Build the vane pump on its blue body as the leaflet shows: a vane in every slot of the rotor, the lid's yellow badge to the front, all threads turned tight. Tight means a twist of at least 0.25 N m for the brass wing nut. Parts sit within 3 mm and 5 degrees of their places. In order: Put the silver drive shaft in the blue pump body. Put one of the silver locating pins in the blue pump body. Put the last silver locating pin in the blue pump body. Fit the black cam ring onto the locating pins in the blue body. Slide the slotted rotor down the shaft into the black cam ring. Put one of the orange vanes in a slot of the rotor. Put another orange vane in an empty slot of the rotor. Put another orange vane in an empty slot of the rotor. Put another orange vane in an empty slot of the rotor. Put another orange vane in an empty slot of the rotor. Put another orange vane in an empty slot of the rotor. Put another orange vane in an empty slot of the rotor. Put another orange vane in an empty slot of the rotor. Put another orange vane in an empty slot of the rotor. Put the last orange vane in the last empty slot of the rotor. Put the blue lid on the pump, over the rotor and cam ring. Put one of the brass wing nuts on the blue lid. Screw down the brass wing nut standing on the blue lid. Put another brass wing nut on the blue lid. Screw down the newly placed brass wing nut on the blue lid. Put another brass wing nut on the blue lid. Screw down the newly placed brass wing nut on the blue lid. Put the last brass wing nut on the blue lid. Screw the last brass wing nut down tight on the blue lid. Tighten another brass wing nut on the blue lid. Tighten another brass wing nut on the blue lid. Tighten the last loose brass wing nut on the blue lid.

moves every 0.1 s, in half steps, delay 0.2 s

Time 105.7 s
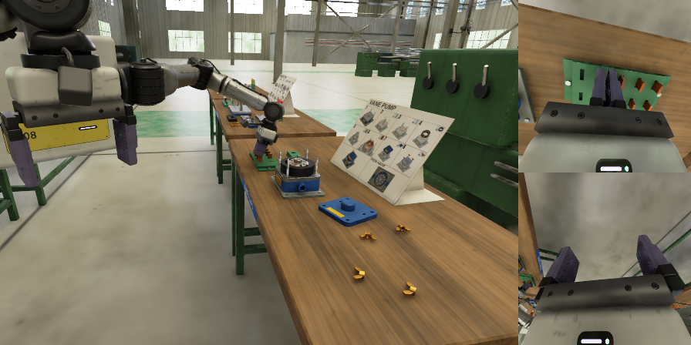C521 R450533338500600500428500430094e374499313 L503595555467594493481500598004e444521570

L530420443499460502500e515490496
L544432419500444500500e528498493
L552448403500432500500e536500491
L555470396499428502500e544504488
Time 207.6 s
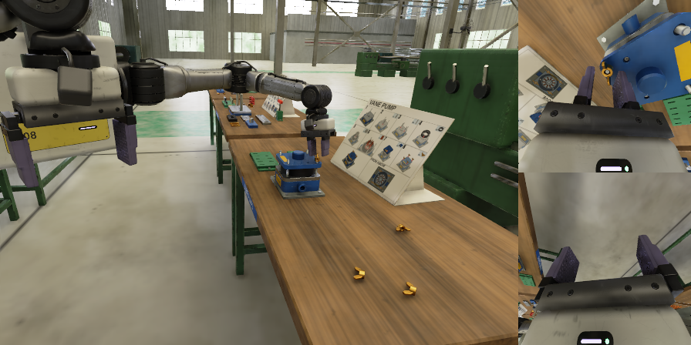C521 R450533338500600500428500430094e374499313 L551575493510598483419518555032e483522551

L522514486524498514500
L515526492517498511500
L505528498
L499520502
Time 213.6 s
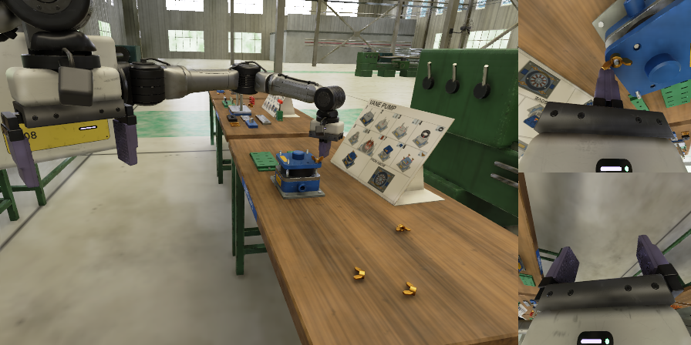C521 R450533338500600500428500430094e374499313 L557577495500600500417500556000e491522544

L465502458
L463500480
L464500500
L464500518
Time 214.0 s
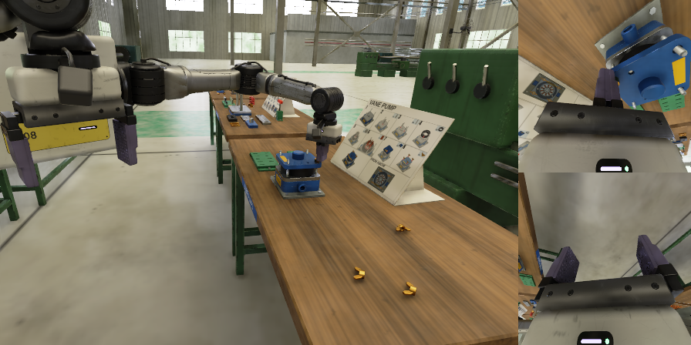C521 R450533338500600500428500430094e374499313 L551578485501600500417501556000e493522542

L466502528
L480502537
L503500544
L525498550
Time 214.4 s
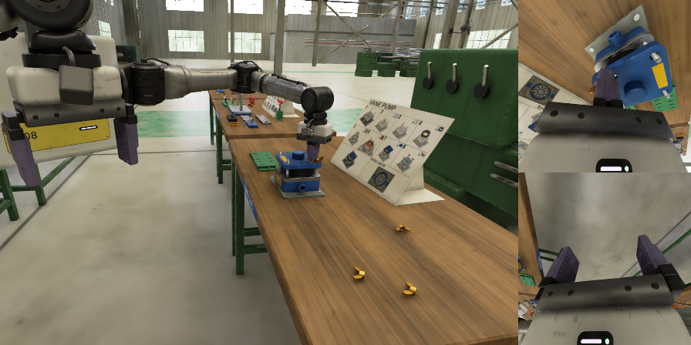C521 R450533338500600500428500430094e374499313 L544577488501600500417501556000e488522547

L535500551
L539500534
L537500511
L537500489
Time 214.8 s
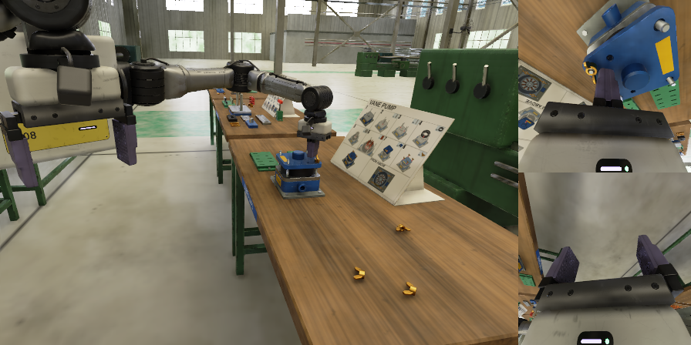C521 R450533339500600500428500430094e374499313 L549578499500600500417500556000e485521549

L536500475
L527498468
L512498466
L501500476
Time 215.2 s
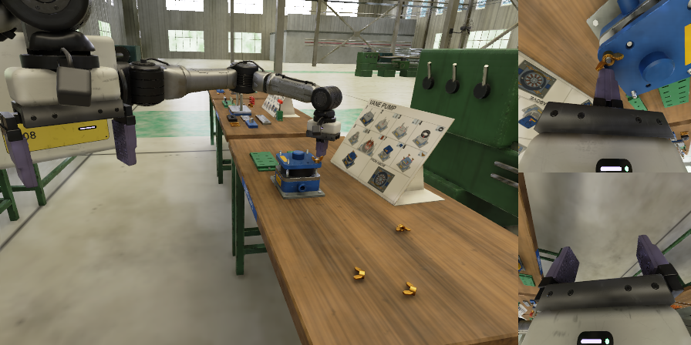C521 R450533338500600500428500430094e374499313 L555578497500600500417500556000e490522545

hold
hold
hold
hold
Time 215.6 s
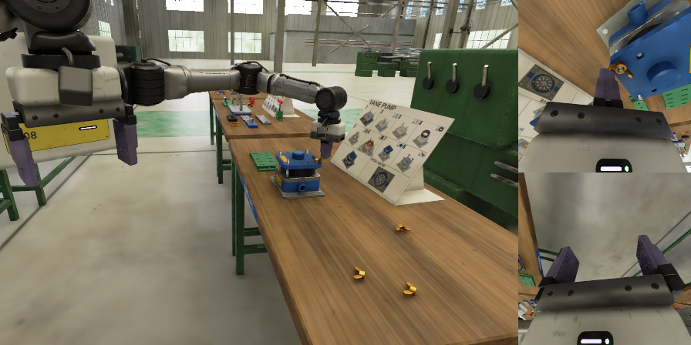C521 R450533338500600500428500430094e374499313 L557578493500600500417500556000e492522542

L499484497500500500540
L499468493500500500540
L499474479498506495540
L501492461496514489540
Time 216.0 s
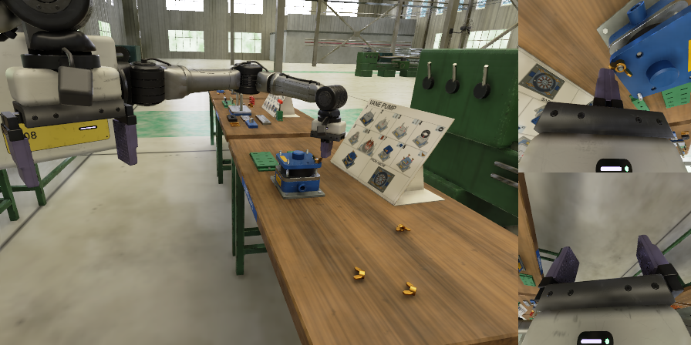C521 R450533338500600500428500430094e374499313 L557574492501600500417501556000e492522542

L500498431495524482540
L501500407495532473540
L502500392497536470537
L502500387498538468500
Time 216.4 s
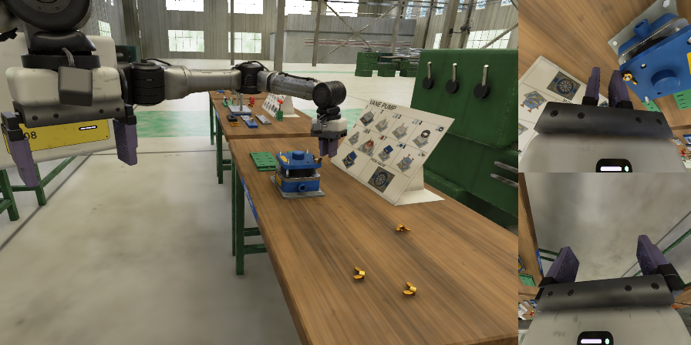C521 R450533338500600500428500430094e374499313 L557573481511599497426510566022e494522541

L502498385499538466500
Re500500500 L502496385501538465500e535500450
L501496385504536464500
L501494385506536465500
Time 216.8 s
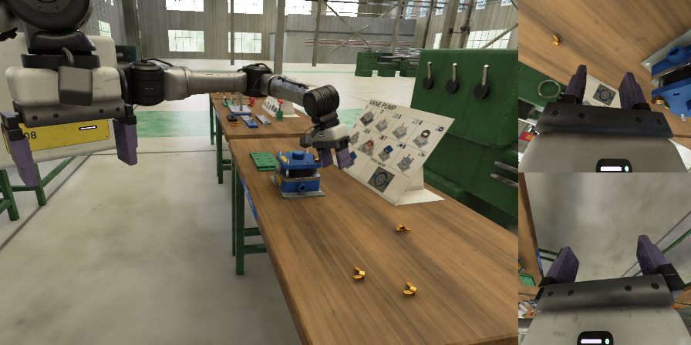C521 R450533338500600500428500430094e374499313 L557573457533594490452526584055e500523533

L500500386509534464500
L500498386509532462500
L501502385511532463500
L501508385514530462500
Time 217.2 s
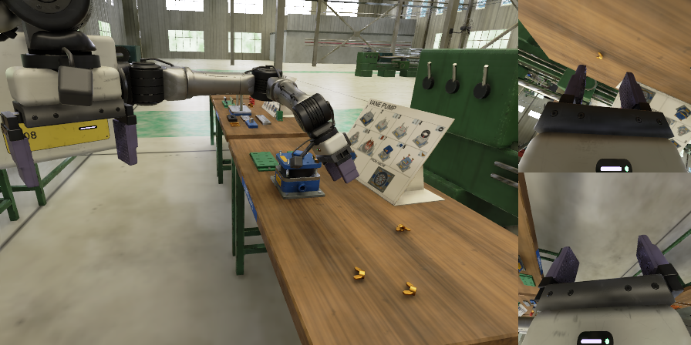C521 R450533338500600500428500430094e374499313 L557572428556581482487529595054e510525515

L500526386517528461500
L499546388517526461500e521522392
L499562393518524462500e513532391
L500570400518522464500e504542395
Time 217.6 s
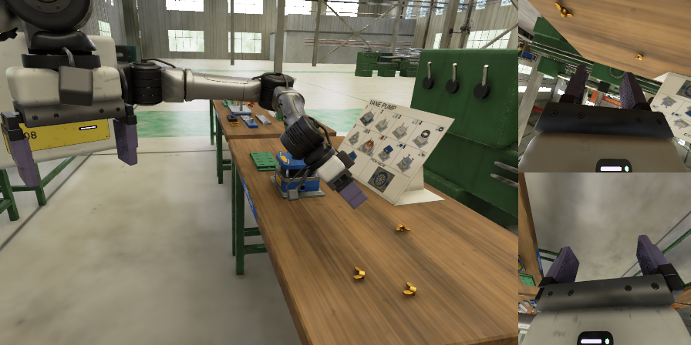C521 R450533338500600500428500430094e374499313 L557578403572565477515517597054e516529493

L499574424514516471500
L498568450510510480500
L500552478505504489500
L503534495
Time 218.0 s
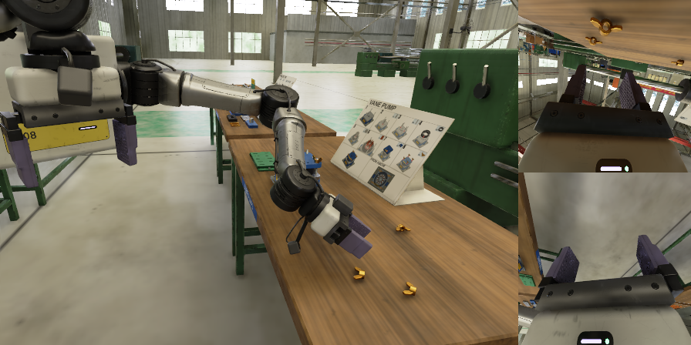C521 R450533338500600500428500430094e374499313 L557592386582551473530502595054e516538474

L504516502500500500500
hold
hold
hold
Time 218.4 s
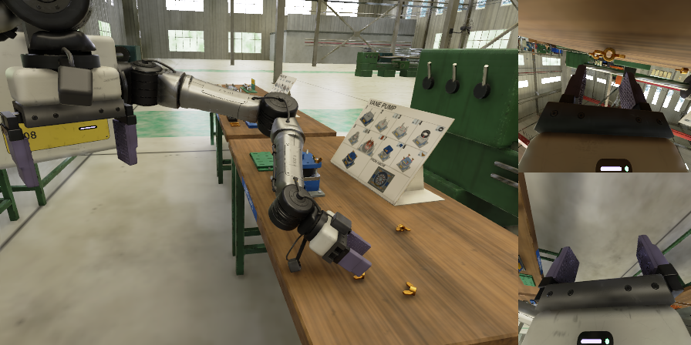C521 R450533338500600500428500430094e374499313 L557597385583550473530500595054e515540472

hold
L500500500
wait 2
L500502500492504503500
L499504502481506506500
L502506505470508512500
L503508504463512513500
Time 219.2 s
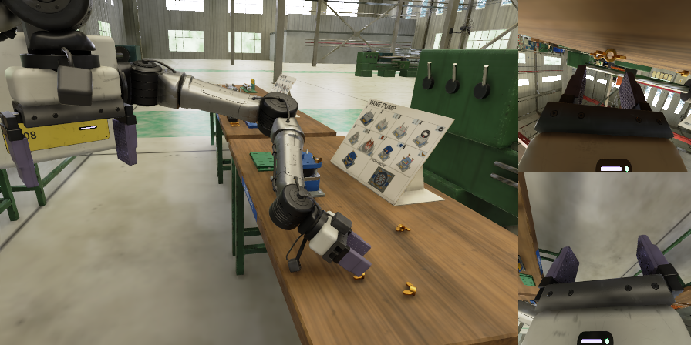C521 R450533338500600500428500430094e374499313 L557597385581550470532505595054e515541473

L501514503471510510500
L497520501483506507500
L498522499
L500520500497500501460
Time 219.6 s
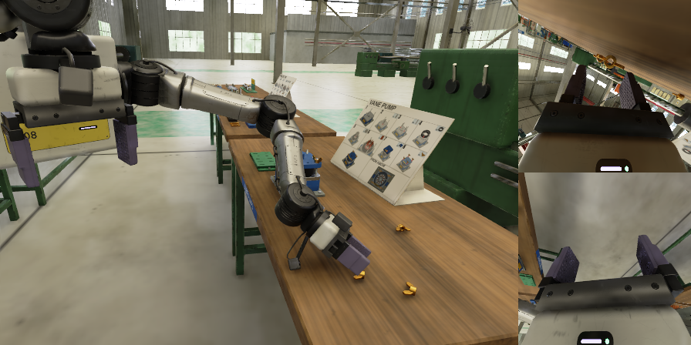C521 R450533338500600500428500430094e374499313 L558600386575548454537528589054e515544481

L500516500500500500460
L500516500500500500460
hold
hold
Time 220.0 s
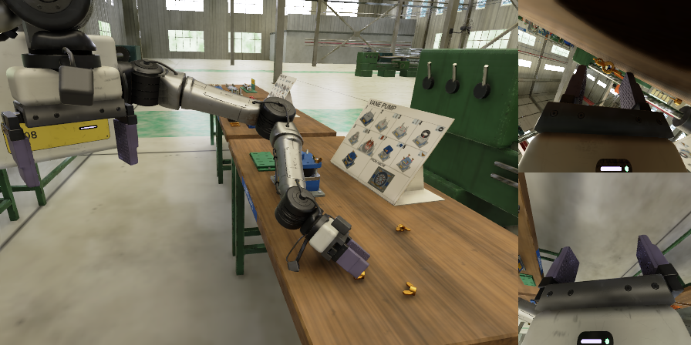C521 R451533338500600500428500430094e374499313 L557601386575547453537529588054e514545481

L497512492496502503460
L494510486496502503464
hold
hold
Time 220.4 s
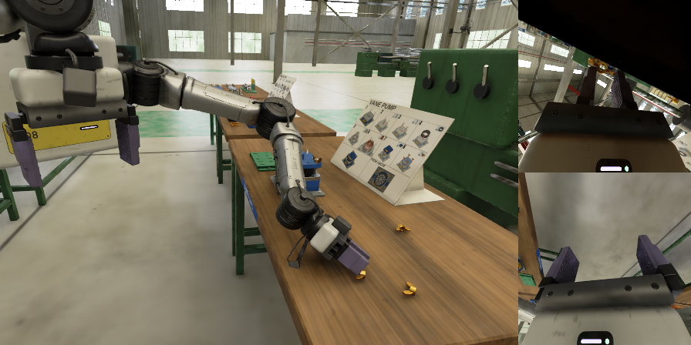C521 R451533339500600500428500430094e374499313 L558602387575547454537529588022e514546482

hold
hold
hold
L502502501502500501509
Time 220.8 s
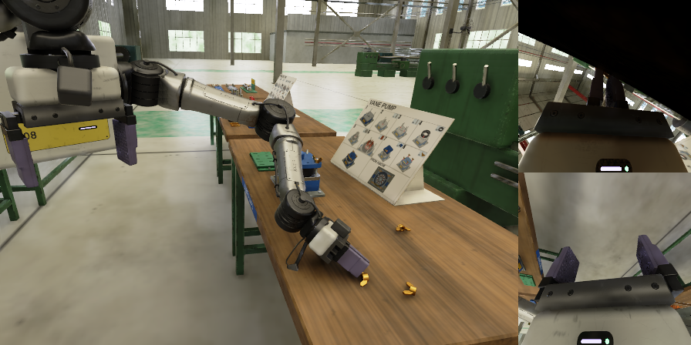C521 R450533338500600500428500431094e374499313 L557603385574547452537530588009e514546481

hold
hold
L501502503500500500500
L501504507500500500513
L501500507
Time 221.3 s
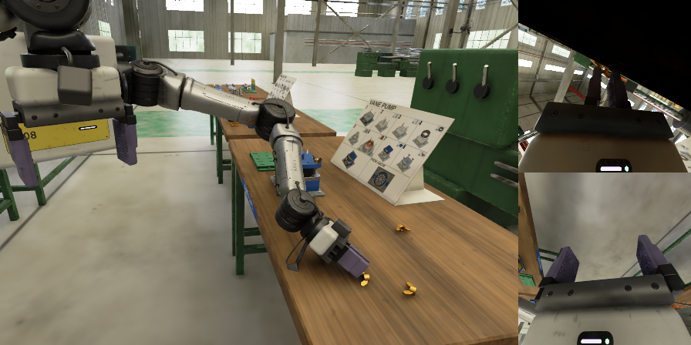C521 R450533338500600500428500431094e374499313 L557602385574547452537530588017e514546481

L501498512503498499529
L500492513504496500500
L497486510504494500500
L498484499512482497500
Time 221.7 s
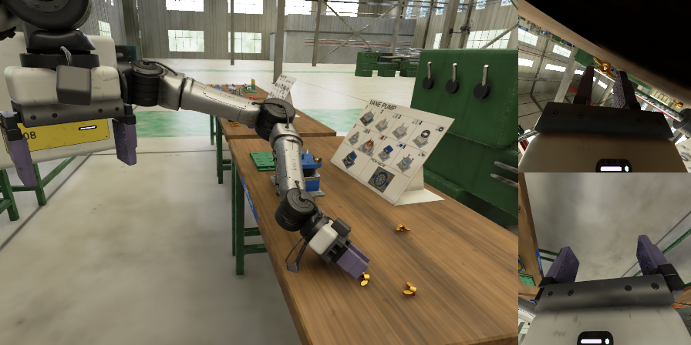C521 R450533338500600500428500430094e374499313 L557601385574547452538531587038e514546481

L503486490523470494500e502490441
L508488484530458493500e498490412
L507488486534454494500
L503490490528462498500
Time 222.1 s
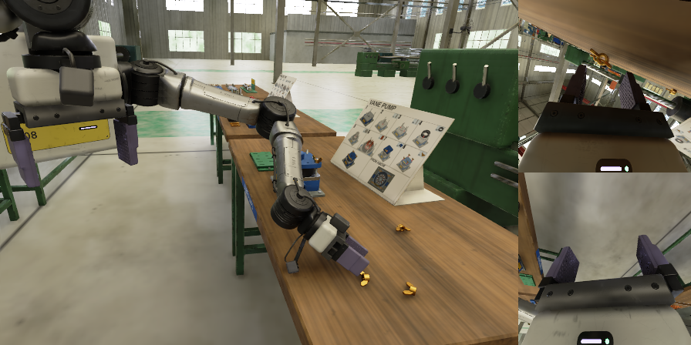C521 R450533338500600500428500430094e374499313 L557599386580549466527521594054e515544476

L500494496521472499500
hold
L500498500504496500500
hold
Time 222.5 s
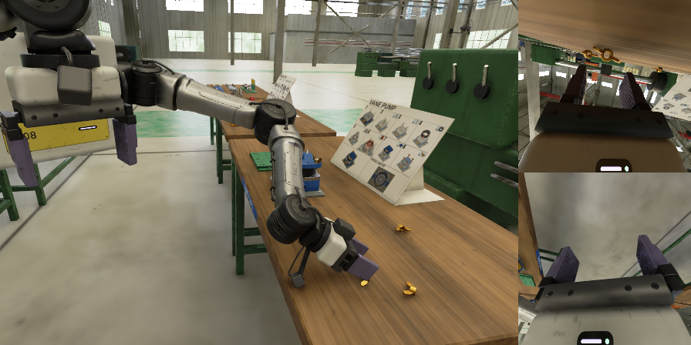C521 R450533338500600500428500430094e374499313 L558597383586550499500502600054e513543460

hold
hold
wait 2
L502510496499498506500
L501520494499496511500
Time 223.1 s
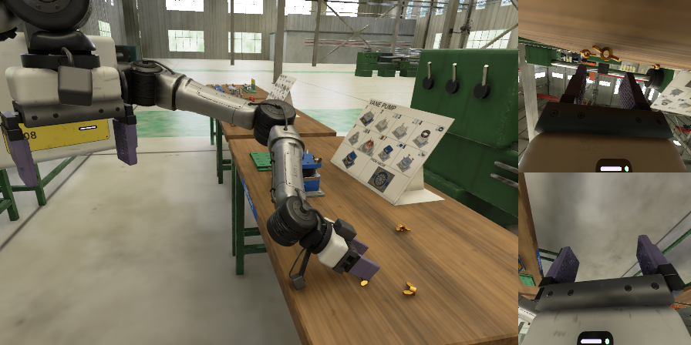C521 R450533338500600500428500430094e374499313 L558597383586550502498500600054e513543458

L501520494499496511500
L500518496498498508500
L500518500
L499516502
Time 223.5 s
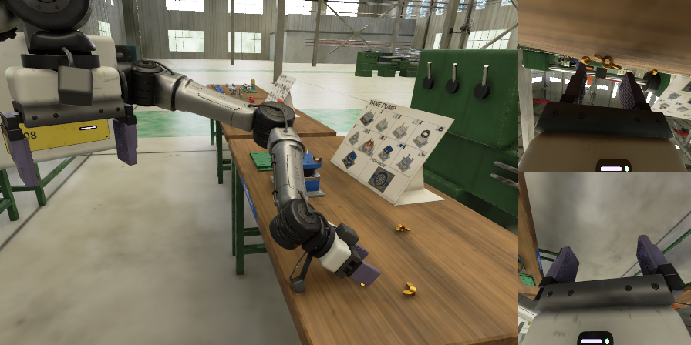C521 R450533338500600500428500430094e374499313 L558600382583555503496500600054e512545457

L500512500
L500508500
L500504500
hold
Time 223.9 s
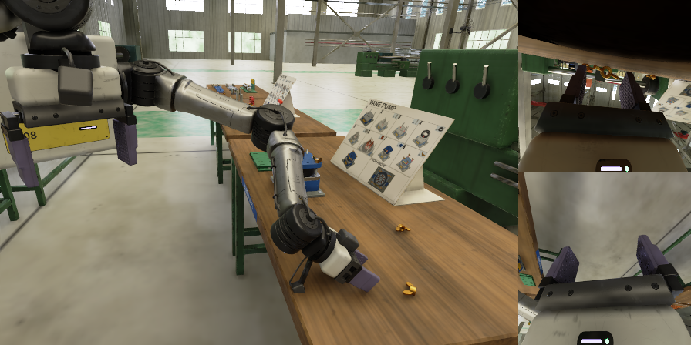C521 R450533338500600500428500430094e374499313 L558603382582557503496500600054e511546456

L500500500500498500460
L500500500500498500460
L500500500500500500460
hold
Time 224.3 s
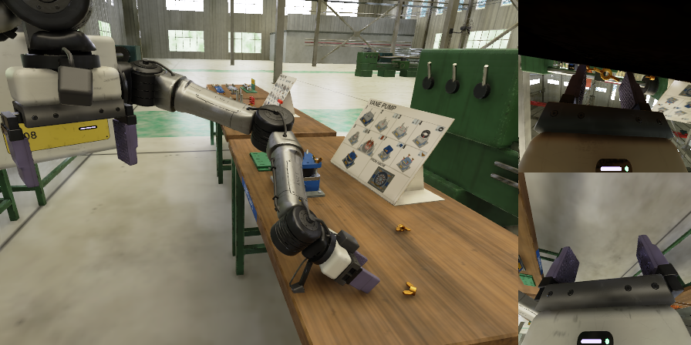C521 R450533338500600500428500430094e374499313 L558604382582557504495500600054e511547456

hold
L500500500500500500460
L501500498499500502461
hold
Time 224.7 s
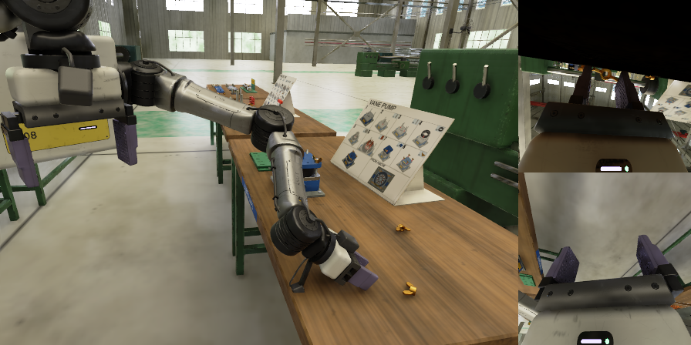C521 R450533338500600500428500430094e374499313 L558604382582557504495500600038e511547456

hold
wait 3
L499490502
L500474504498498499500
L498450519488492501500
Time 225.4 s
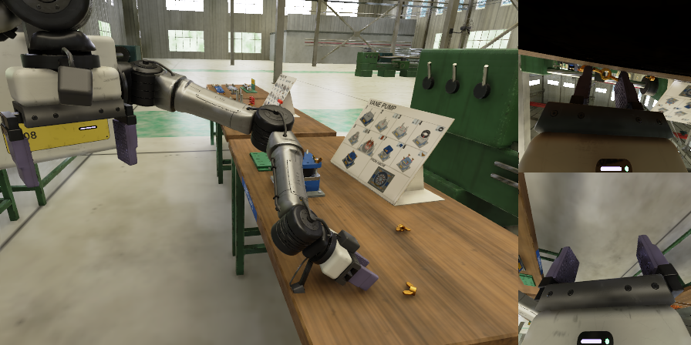C521 R450533338500600500428500430094e374499313 L558603382582557504495500600038e511546456

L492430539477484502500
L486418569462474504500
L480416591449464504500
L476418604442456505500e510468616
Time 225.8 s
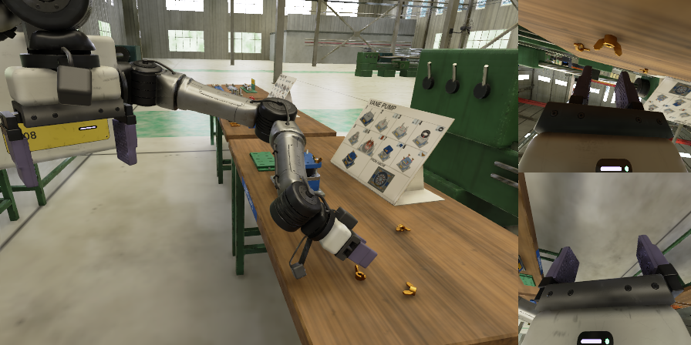C521 R450533338500600500428500430094e374499313 L557591388581558503487513598039e514542463

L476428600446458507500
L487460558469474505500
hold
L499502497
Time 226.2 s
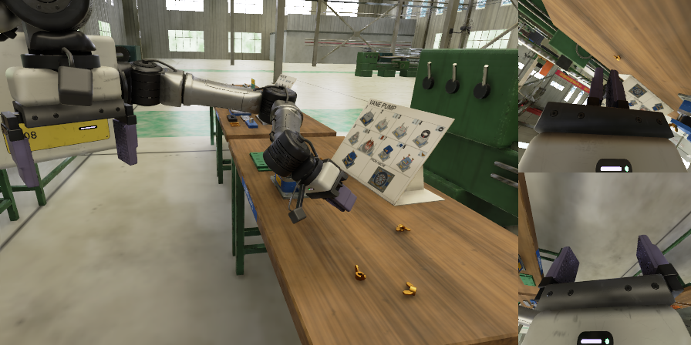C521 R450533338500600500428500430094e374499313 L552575409578563502460547579005e516536487

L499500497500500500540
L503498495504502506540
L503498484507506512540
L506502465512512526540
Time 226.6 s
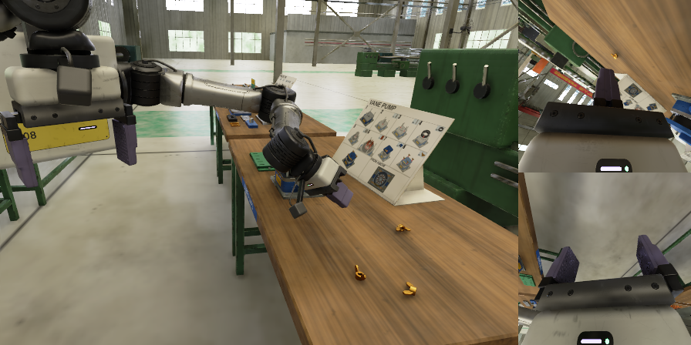C521 R450533338500600500428500430094e374499313 L552575409577563503458547578000e516536489

L508508451517516537540
L510522443521520544533
L510538438520524545500
L507556439517524546500
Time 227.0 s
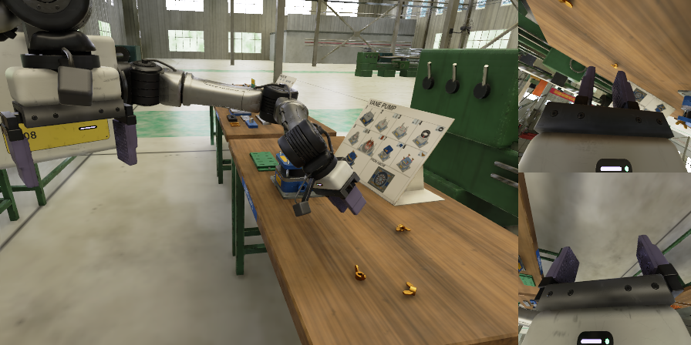C521 R450533338500600500428500430094e374499313 L554576401562578504458529586035e516534482

L507568441514524545500
L505572453509520536500
L504566469506514525500
L503550486505508513500
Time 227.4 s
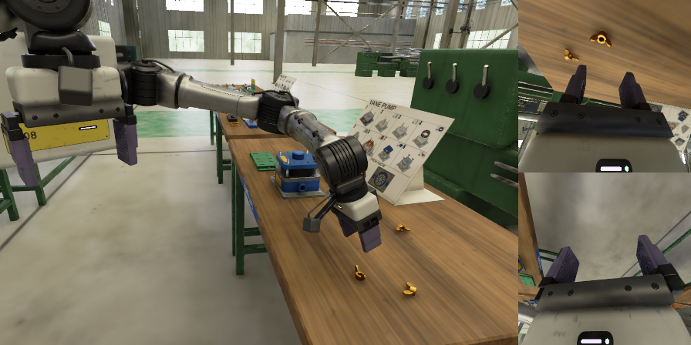C521 R450533338500600500428500430094e374499313 L556591387531595506470504595054e514539460

L500532496
L500514500
hold
L502500501
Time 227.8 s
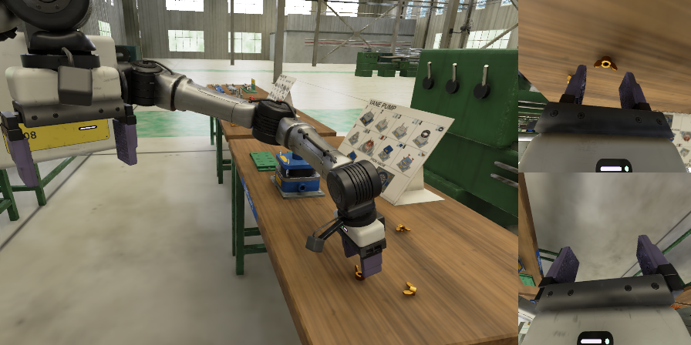C521 R450533338500600500428500430094e374499313 L556598384525597507473500596054e512542455

hold
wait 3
L500506500500502500500
L500512500
L499522502500504500500
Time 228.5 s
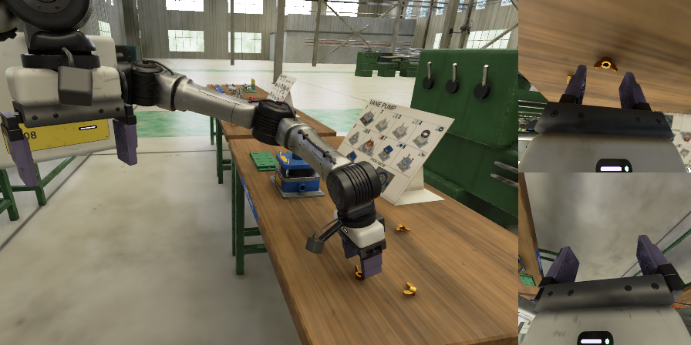C521 R450533338500600500428500430094e374499313 L556599384525596507473500596054e512542456

L499528502500504500500
L499524502500504500500
L500514500
L502508501
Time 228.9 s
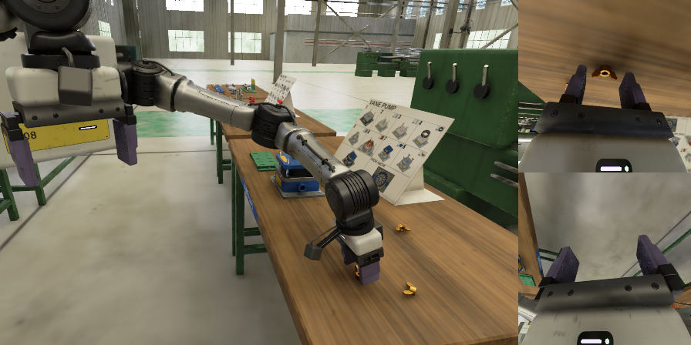C521 R450533338500600500428500430094e374499313 L556603385525597506476500597054e512544455

hold
hold
L498500499499500502460
L498500499499500502460
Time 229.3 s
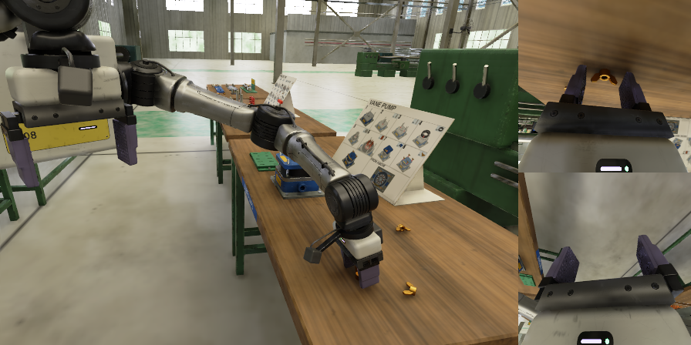C521 R450533338500600500428500430094e374499313 L556605385525597506477500597054e511545455

L500500500500500500460
L500500500500500500460
L500500500500500500460
hold
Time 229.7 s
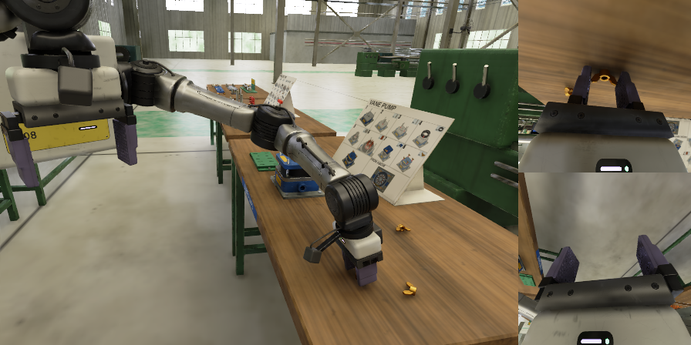C521 R450533338500600500428500430094e374499313 L556605385525597506477500597040e511545455

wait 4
L500488500
L500474504
L496450518e514470531
L490430539
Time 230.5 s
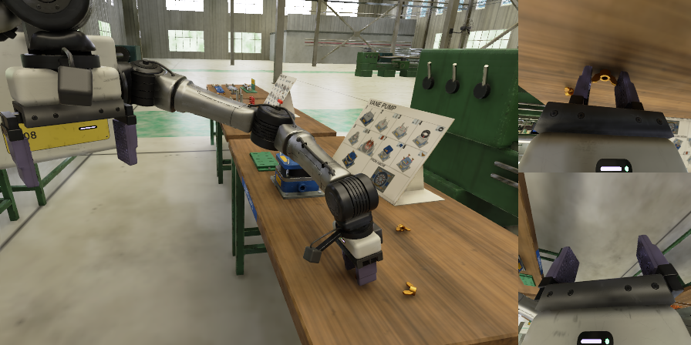C521 R450533338500600500428500430094e374499313 L556604385525597506477500597039e511545456

L483418567500502500500
L477416589
L472414604
L469416609
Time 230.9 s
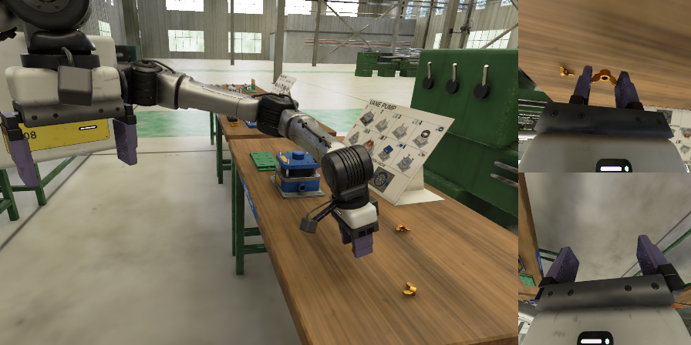C521 R450533338500600500428500430094e374499313 L553588395526596505478501597039e516536474

L470432612
L470450612502502501500
L469472609
L469488609
